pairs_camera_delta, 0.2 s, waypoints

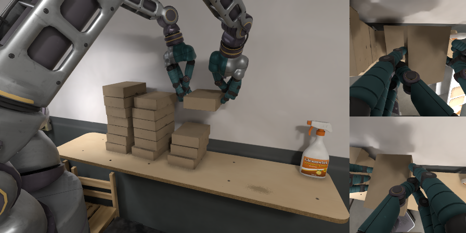R 220 -120 980, 5 53 85, 95 23 -20, 0, tips 0 37 222, 37 15 249, 0 55 251, -37 15 249. L 75 -121 1034, 31 88 36, 87 -11 -47, 0, tips 0 -37 227, 37 -15 249, 0 -58 252, -37 -15 249. Camera 1658, -1 -95 -30

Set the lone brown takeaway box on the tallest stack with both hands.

R: position x=-54 y=-33 z=+20 rotation rx=+0.2 ry=-2.0 rz=+0.7 thumb thumb_x=+0 thumb_y=+17 thumb_z=-15 index index_x=+0 index_y=+0 index_z=+0 middle middle_x=+0 middle_y=-25 middle_z=-1 ring ring_x=+0 ring_y=-20 ring_z=-6 | L: position x=-42 y=-31 z=+14 rotation rx=-0.2 ry=-1.2 rz=-0.4 thumb thumb_x=+0 thumb_y=-19 thumb_z=-13 index index_x=+0 index_y=+7 index_z=-1 middle middle_x=+0 middle_y=+42 middle_z=-3 ring ring_x=+0 ring_y=+13 ring_z=-4
